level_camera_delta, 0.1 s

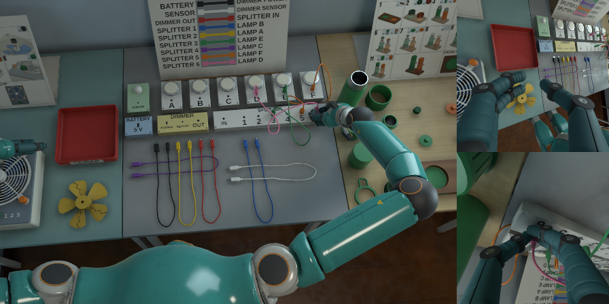R 290 1222 627, -25 82 52, -81 11 -57, 0, tips 0 -9 145, 12 0 143, -12 16 148. L -482 1006 418, 40 82 42, 91 -39 -11, 20, tips 0 19 145, 12 -18 147, -12 -19 147. Base. Camera 1270, 0 93 37, 100 0 0

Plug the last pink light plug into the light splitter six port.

R502487495500500500511t500493500i500511501m500506499 L548517511509501508499t500500500i500500500m500500500 B500500500
